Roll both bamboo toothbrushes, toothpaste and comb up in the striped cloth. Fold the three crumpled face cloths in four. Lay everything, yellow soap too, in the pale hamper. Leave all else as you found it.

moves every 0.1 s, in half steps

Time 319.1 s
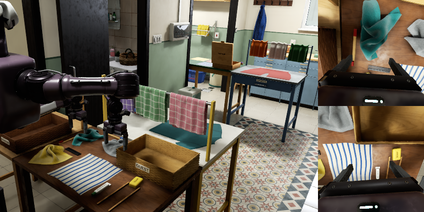C520 R446672566500600500585500447110e465574502 L378689648500600500585500447110e320644582

R498498499 L497498498500500500480
L485502505500502500500
L469510517500504500460
R496498500 L456514523500506500500
L454514524501506498460
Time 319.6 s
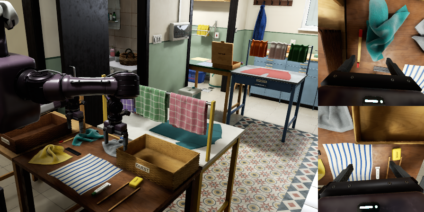C520 R446672566500600500585500447110e465574502 L371692652500600500583500444086e318645583

L455512525501506498460
L456512523500506500462
L464518518500504500500
L475528511500504500482
L482536508500504500500
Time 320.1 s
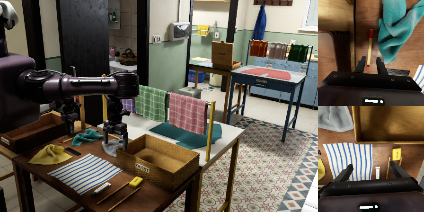C520 R446672566500600500585500447110e465574502 L362698657500600500580500440032e313645584

L484536507500504500500
L489524503
L493510500
hold
hold
hold
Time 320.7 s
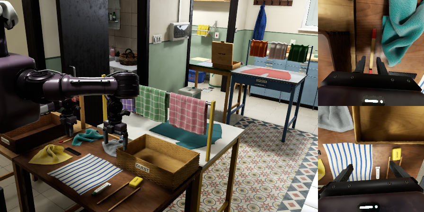C520 R446672566500600500585500447110e465574502 L361702658500600500579500439032e311646586

hold
hold
L497496498
hold
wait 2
L498502499
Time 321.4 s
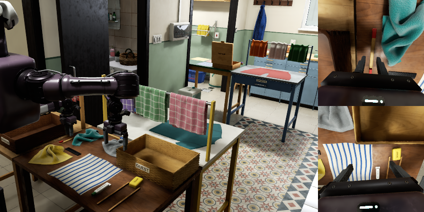C520 R446672566500600500585500447110e465574502 L361702658500600500579500439032e311646585

L498506499
L498510499
L498510499
L498510499
L497508501
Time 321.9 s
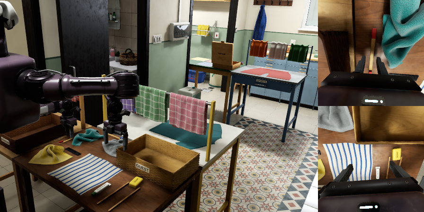C520 R446672566500600500585500447110e465574502 L361705658500600500579500439032e310646586

L497510501
L498510499
L498510499
L498508499
L498508499
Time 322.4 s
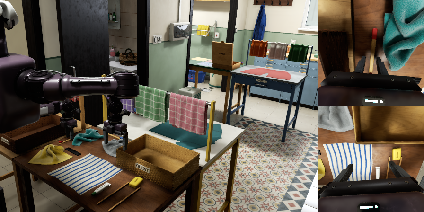C520 R446672566500600500585500447110e465574502 L361708658500600500579500439032e309645587

hold
hold
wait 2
L498500499
L498502499
L498504499
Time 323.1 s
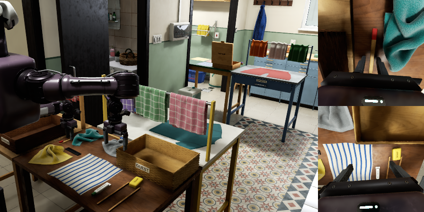C520 R446672566500600500585500447110e465574502 L361709658500600500579500439032e309645587

L497504498
L497502498
L498502499
L498504499
L498504499
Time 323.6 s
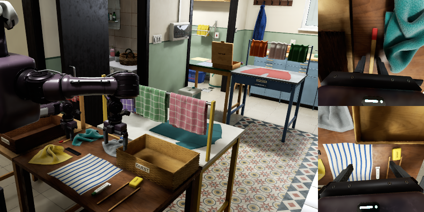C520 R446672566500600500585500447110e465574502 L361710658500600500579500439032e308645588

hold
L498502499
L498504499
L497504498
L497506498
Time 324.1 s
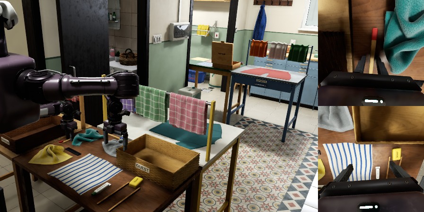C520 R446672566500600500585500447110e465574502 L361711658500600500579500439032e308645588

hold
L497500501
L498500499
hold
hold
hold
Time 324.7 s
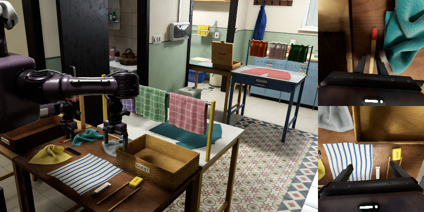C520 R446672566500600500585500447110e465574502 L361711658500600500579500439032e308645588

hold
L498500499500500500496
L497498498
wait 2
L498498499500500500496
hold
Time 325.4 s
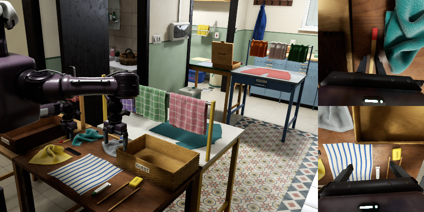C520 R446672566500600500585500447110e465574502 L361711658500600500579500439024e308645588

L498498499501500498496
hold
L497500498500500500496
hold
L498498499500500500496
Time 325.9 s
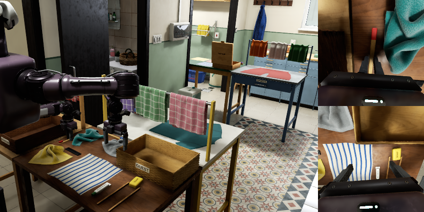C520 R446672566500600500585500447110e465574502 L361711658500600500579500439013e308645588

hold
L498498499500500500497
hold
L498498499500500500497
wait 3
Le500492516
Le498488527
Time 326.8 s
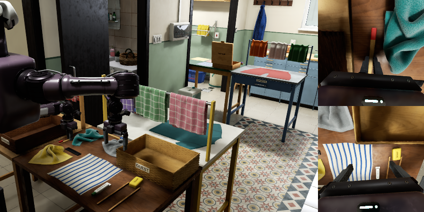C520 R446672566500600500585500447110e465574502 L361711658500600500579500439013e308645589

Le496486530
Le497486533
Le496482535
Le495480536
Le494478538
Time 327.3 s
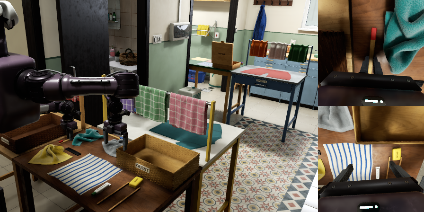C520 R446672566500600500585500447110e465574502 L361711658500600500579500439013e306641597

Le494478538
L498498499e494476538
Le493474540
Le492472537
Le493470535
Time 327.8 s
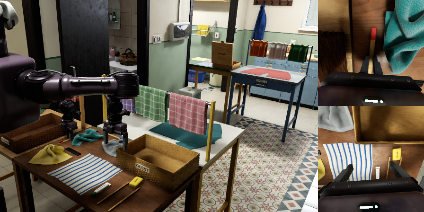C520 R446672567500600500585500447110e465574502 L361711658500600500579500439013e303635606

Le493470535
Le494470534
Le498470531
Le499470530
Le500468528
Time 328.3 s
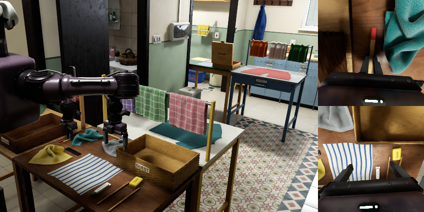C520 R446672566500600500585500447110e465574502 L361711658500600500579500439013e301628614

Le501468526
Le504468525
Le505468524
Le508468523
Le509466521
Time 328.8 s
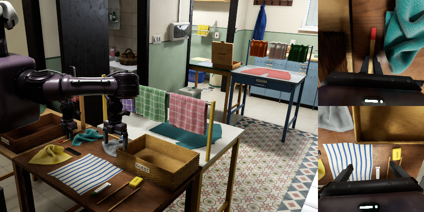C520 R446672566500600500585500447110e465574502 L361711658500600500579500439013e300619621

Le510466519
Le512466519
Le514470515
L499480497e509466517
L498458496e495468516
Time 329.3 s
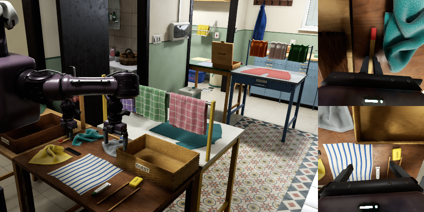C520 R446672567500600500585500447110e465574502 L361708658500600500579500439013e301610626

L496446495e488474512
L497444494
L497442485500510500500
L497446470500522500500
L497446466500528500500e485464514
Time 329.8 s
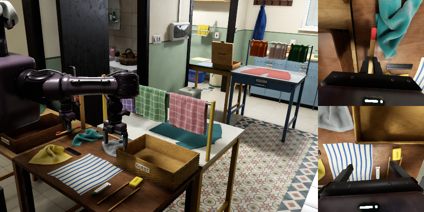C520 R446672566500600500585500447110e465574502 L361693654500600501572500431013e294604629

L495446465500530500500e492448518
L494446462500530500500e491446516
L494448462498528499500e493446512
L492458463497528501500e495454509
L491472464499528502500e499464506
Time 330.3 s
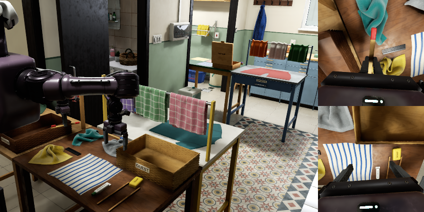C520 R446672566500600500585500447110e465574502 L359680644500600500550500413013e290589633

L491482464500528500500e495468504
L491482464500528500500e496476502
L489482463500528500500e499480502
L489484463500528500500e499476502
L491482464500528500500e499472502
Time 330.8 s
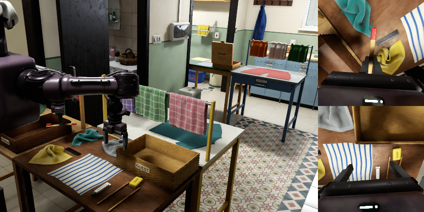C520 R446672566500600500585500447110e465574502 L357676634500600500525500403013e288582634

L491482464498528499500
L492488474497520501500
hold
hold
hold
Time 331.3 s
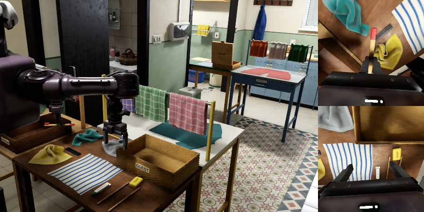C520 R446672567500600500585500447110e465574502 L356674630500600499513499401013e287579634

L498498499
B501498500
B503490500
B507477500
L506498497502500501500 B512463501
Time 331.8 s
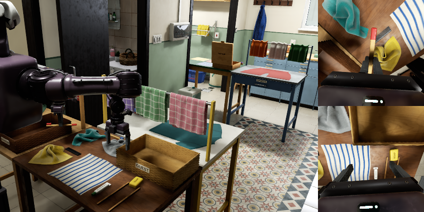C520 R451671565501600499585499447110e470574501 L361674629501600499514499401013e292579633

B515454501
B516451500
B515454500
B512462500
L486500501 B508474500
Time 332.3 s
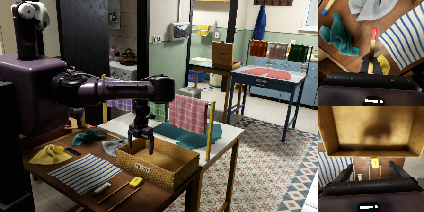C520 R477673559499600500585501447110e495574494 L388674622499600500514500401013e317579626

B503489500
B500499492
B499502475
B500501458
B500500449
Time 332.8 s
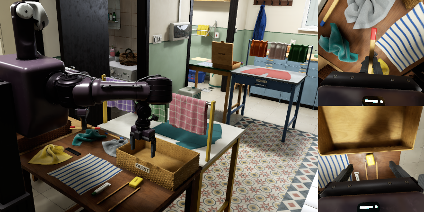C520 R482672548500600499580499439110e497574484 L398674620500600499505499400013e328579628

B500499451
B501499463
B501499482
hold
hold
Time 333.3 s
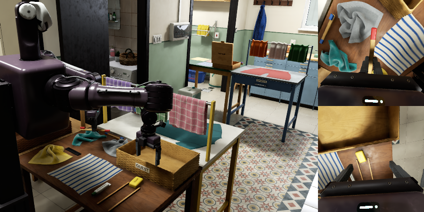C520 R486672537500600500574500432110e494574470 L409674616500600500495500400013e342579632

hold
hold
hold
R499502497 L499500497
R498512499e501514505 L498512499e504514500
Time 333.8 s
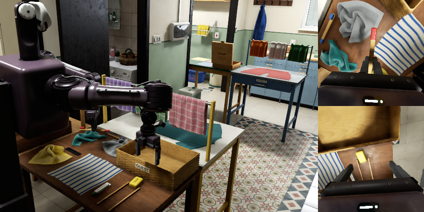C520 R486673537500600500574500432110e494574470 L409674616500600500496500400013e342579632

R497526501e501530505 L496528500e504532500
R497540501e501540505 L496542500e504542500
R497548501e500546507 L498550499e504546500
R498548499e501548505 L498550499e504548500
R498544499e500546504 L498544499e503548499
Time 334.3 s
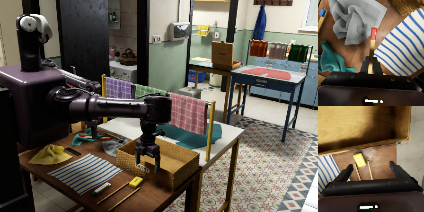C520 R486685537500600500574500432110e494585470 L409687616500600500496500400013e342590632

R498542499e500544504 L498542499e503546499
R497540498e501544503 L497540498e503544499
R497530498e501536503 L497530498e504534500
R498514499e501522503 L498514499e502520501
Le500510500
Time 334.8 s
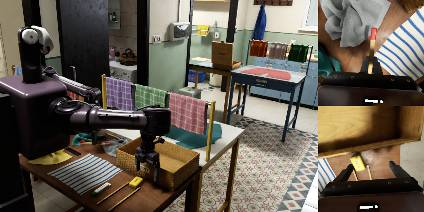C520 R486693537500600500574500432110e494595470 L409695616500600500496500400013e342600632

R498498499
hold
hold
L494506471500512500500
L491510444500522500500
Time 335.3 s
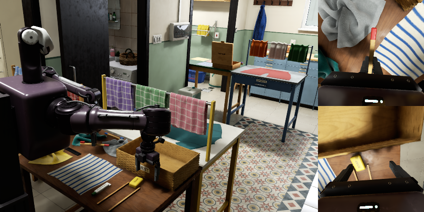C520 R486693537500600500574500432110e494595470 L408696612500600500489500401013e342601632

L489512431500526500500
L489512431500528500500
L488512433500526500500
L490512434500526500500
L490512434500526500500e534508494
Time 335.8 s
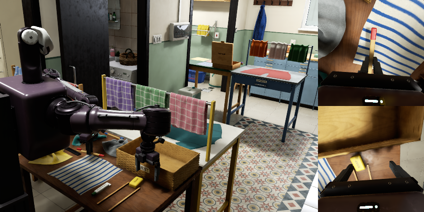C520 R486693537500600500574500432110e494595470 L406699593499600500465500406013e348604631

L488512433500526500500e534508494
L488512433500526500500e537510492
L490512434498528499500
L490512434498528499500e546506485
L490514438500524500500e554496483
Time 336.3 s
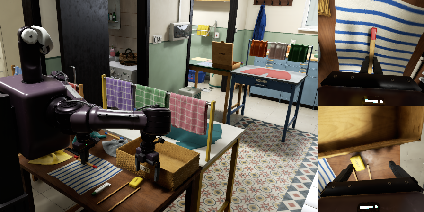C520 R486694537500600500574500432110e494595470 L404703575500600500442500419013e359606628

L491516456500514500500e540498486
L495518474e521508491
L494520483
L494518487
L496510491
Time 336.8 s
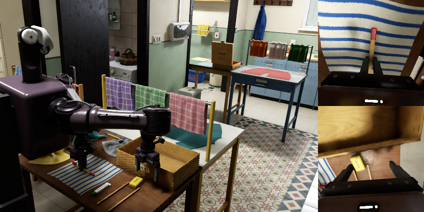C520 R486693537500600500574500432110e494595470 L403708568500600500439500421013e367608625

hold
L498500499
hold
hold
L497504501
L497508501
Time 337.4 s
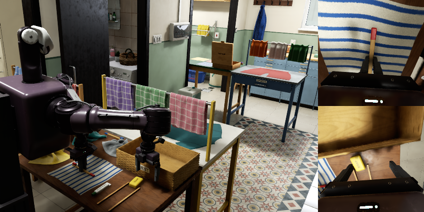C520 R486693537500600500574500432110e494595470 L403709568500600500439499421013e367609625

L498508499
L498506499501500498500
L497504501
hold
hold
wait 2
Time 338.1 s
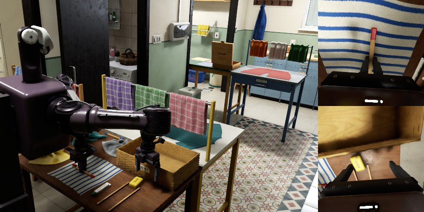C520 R486693537500600500574500432110e494595470 L403710568500600500439500421013e367610625

L498500499500500500509
hold
hold
L497498501
hold
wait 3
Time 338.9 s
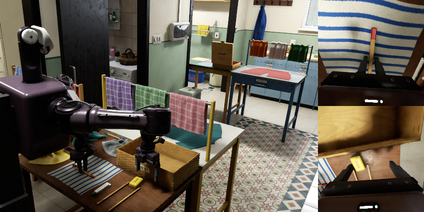C520 R486693537500600500574500432110e494595470 L403710568500600500439500421022e367610625

L499482502
L498464503500500500503
L498458503
L498462511500500500504
L509470540
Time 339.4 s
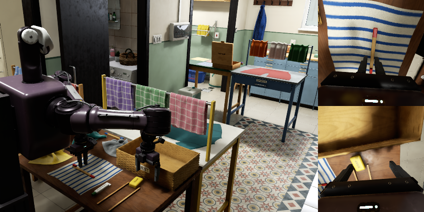C520 R486693537500600500574500432110e494595470 L403701571500600500439500421026e365605626

L517478570e460468516
L519480583
L518480584
L519480583
L519480583
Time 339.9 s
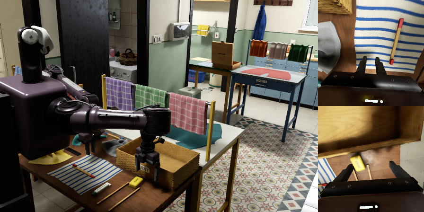C520 R486693537500600500574500432110e494595470 L409696594500600500439500421026e353598630

L521480584500498500503
L519482583e485480503
L518482584
L519482583
L519490583
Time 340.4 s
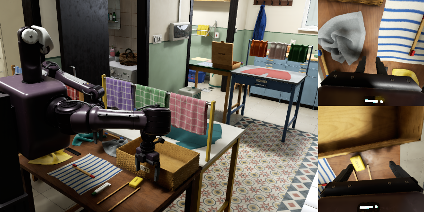C520 R486693537500600500574500432110e494595470 L415691617500600499439499420029e348593631

L517500582
L517504582
L517504582
L515506581e529498494
L514506582
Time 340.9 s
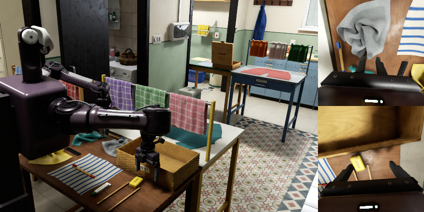C520 R486693537500600500574500432110e494595470 L420693641500600499439499421029e352594630

L516502583503498499500
L517502582
L515504581
L515506578
L512512558
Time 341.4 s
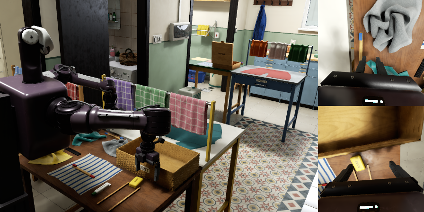C520 R486693537500600500574500432110e494595470 L425695663500600500440500420029e364597627

L509522536
L508526526
L507526525
L507526525
L508524523
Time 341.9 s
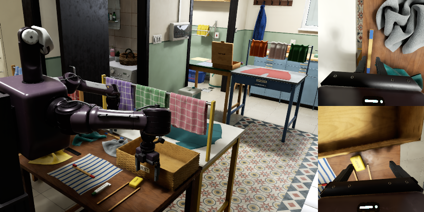C520 R486693537500600500574500432110e494595470 L428703671500600500440500420029e378606619

L505510512
hold
hold
hold
L493498496
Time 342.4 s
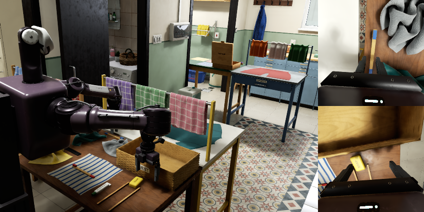C520 R486693537500600500574500432110e494595470 L429703673500600500440500420029e383611615

hold
L494500494
L492504493
L492508493
L492510493
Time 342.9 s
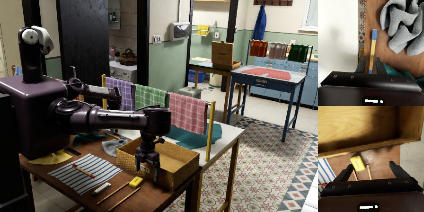C520 R486693537500600500574500432110e494595470 L429705672500600500440500420029e383612614

L492508493
L492508493
L492508493
L493508492
L493508492
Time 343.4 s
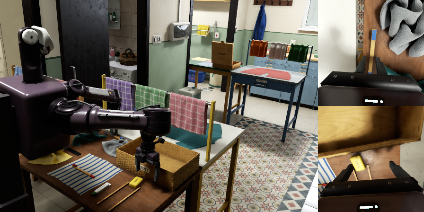C520 R486693537500600500574500432110e494595470 L429708672500600500440500420029e383614614

L494508494
L495508497
L494508494
L494508494
hold
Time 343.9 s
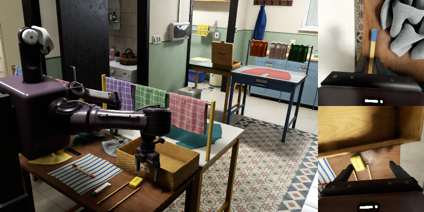C520 R486693537500600500574500432110e494595470 L429711672500600500440500420029e384616613

hold
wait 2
L494496494500500500496
hold
L494498494
L493498496
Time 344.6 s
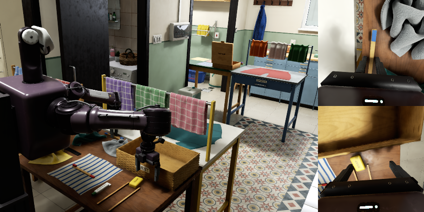C520 R486693537500600500574500432110e494595470 L429711672500600500440500420026e384617612

L493498496500500500496
hold
L494496494501500498496
hold
L493496496500500500496
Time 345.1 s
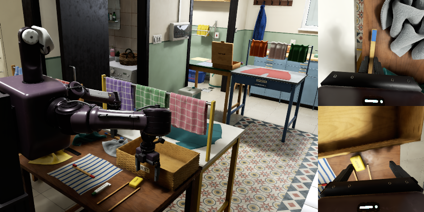C520 R486693537500600500574500432110e494595470 L429711672500600500440500420017e384616613

L494498494
L494498494500500500497
hold
L494498494500500500497
hold
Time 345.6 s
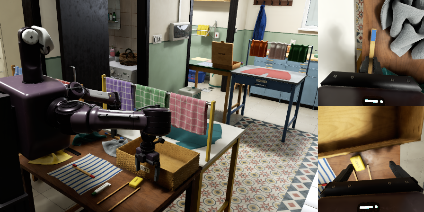C520 R486693537500600500574500432110e494595470 L429711672500600500440500420013e384617612

hold
hold
L494496494
L492484493
L491470492
L491464492
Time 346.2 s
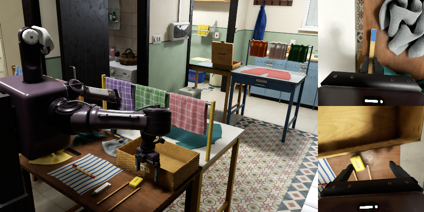C520 R486694537500600500574500432110e494595470 L429708671500600500440500420013e383614614

L490464490
L491464488
L489466487
L482470471
L476474454
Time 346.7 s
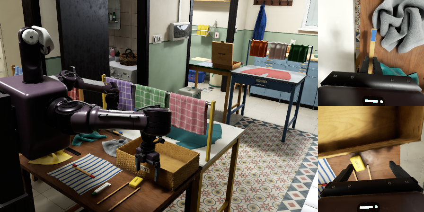C520 R487694537500600500574500432110e494595470 L427698667500600501440500420013e372604623

L473474447498500499500
L475476448
L476476449
L478480446
L480490431e466490510
